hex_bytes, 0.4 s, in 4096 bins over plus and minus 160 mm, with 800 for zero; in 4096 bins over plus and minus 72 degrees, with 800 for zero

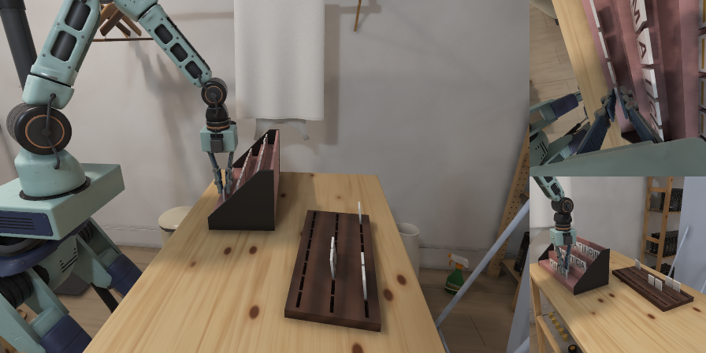R -132 409 914, 1 100 6, 100 -1 -6, 12. Base. Camera 482, -1 38 92, 100 3 0

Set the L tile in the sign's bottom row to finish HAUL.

800800800800800800E42800800800
